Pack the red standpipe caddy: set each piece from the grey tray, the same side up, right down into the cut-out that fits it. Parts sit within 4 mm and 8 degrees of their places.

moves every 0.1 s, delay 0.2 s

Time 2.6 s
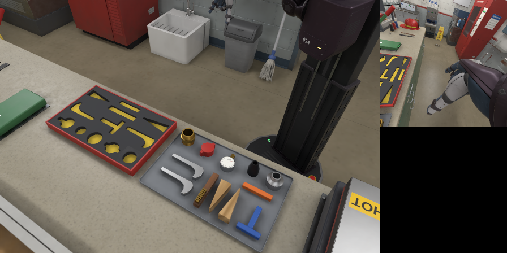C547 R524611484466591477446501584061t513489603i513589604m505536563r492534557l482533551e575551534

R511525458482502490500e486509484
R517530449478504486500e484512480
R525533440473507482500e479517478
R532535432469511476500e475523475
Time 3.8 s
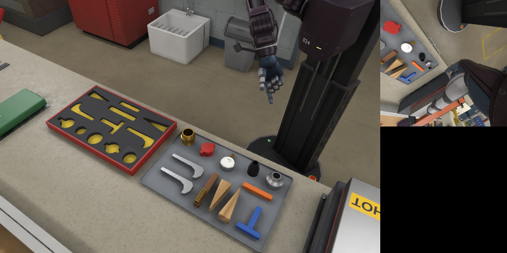C547 R560638408490537408560576524060t513489603i513589604m505536563r492534555l482533550e551579506

R485499446485553422500
R469499456487554424500
R459501468488552430500e504547483
R456507480489551435500e508539485
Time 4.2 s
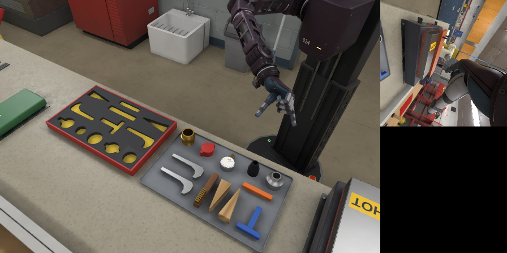C547 R558638384463542417587484454060t513489603i513589604m505536563r492534555l482533550e546604496

R456516491489550439500e510533487
R459528502491549442500e511532488
R465537510493546447500e512528487
R473544517495545452500e513526489
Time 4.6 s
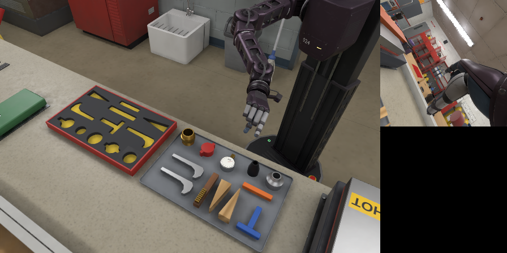C547 R539643377462569438496432427060t513489603i513589604m505536563r492534555l482533550e548620489

R482547522497542457500e512522491
R491547525499539463500e512520491
R497544526501536468500e512517492
R503539525503531473500e511514493
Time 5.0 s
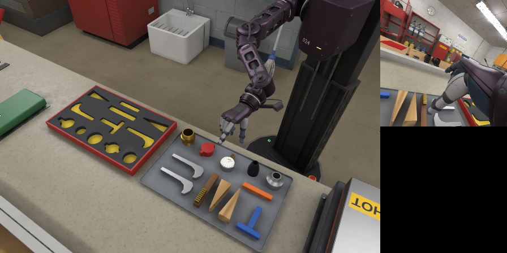C547 R530662385481585451419458458060t513489603i513589604m505536563r492534555l482533550e553631485

R506533522504526478500e510510494
R507525518504520484500
R506518514503514489500
R504510509502508494500
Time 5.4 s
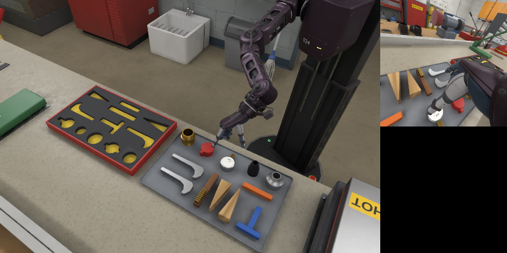C547 R531677394495591459400492496060t513489603i513589604m505536563r492534555l482533550e557637482

R503504504501504497500
hold
hold
hold
